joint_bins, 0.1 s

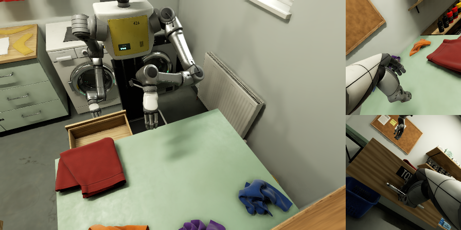R joints -49 -1 -1 89 -20 42 17, 219 -313 675, 71 0 -71, 71 0 71, 0, tips 18 46 133, 25 56 135, 7 54 135, -11 60 130. L joints 53 19 -57 112 17 -94 65, 613 -65 1023, 14 -4 -99, -96 25 -14, 59, tips 12 -13 134, 25 -88 135, 7 -89 135, -11 -89 131. Torso joints 780. Base. Camera 1185 -223 1748, -59 29 -75, 40 92 5

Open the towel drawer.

127 128 128 128 128 129 128 0 128 128 128 128 128 128 128 128 128 128 128 128 128 128 128 128 128 128 128 146 128 128 128 128 128 128 128 128 128 128 128 128 128 128 128 128
